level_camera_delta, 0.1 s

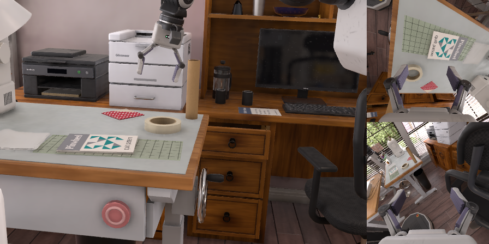R 783 102 1251, -83 36 42, 54 34 77, 96. L -62 184 1100, -23 97 4, -96 -22 -18, 85. Camera 1287, 1 27 96, 100 -4 0

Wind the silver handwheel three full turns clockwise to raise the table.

R501501501500500500500 L510504509505490520497
